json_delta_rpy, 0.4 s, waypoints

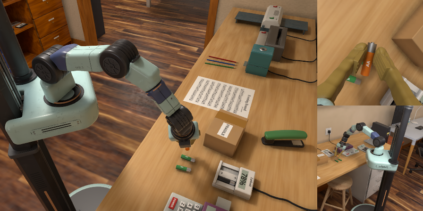R 401 -168 80, 32 35 -88, 91 -37 19, 11. Camera 129 -643 703, 26 71 -66, 94 -34 0

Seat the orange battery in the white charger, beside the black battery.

{"arm": {"position": {"x": 29.3, "y": -34.7, "z": 7.6}, "rotation": {"roll": 2.8, "pitch": -1.3, "yaw": -35.5}, "grip": 0.00}}
